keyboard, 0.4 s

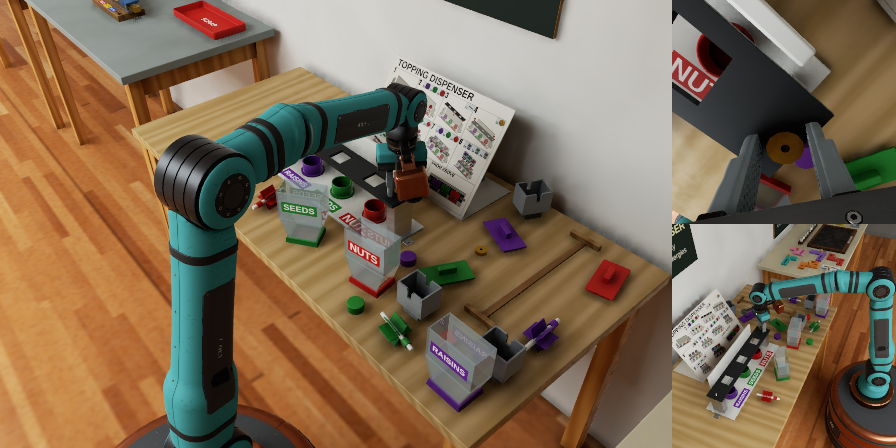R 121 860 1150, 0 100 -1, 100 0 4, 36. Base. Camera 1000, -2 64 77, 100 4 0

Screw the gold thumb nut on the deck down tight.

> q47
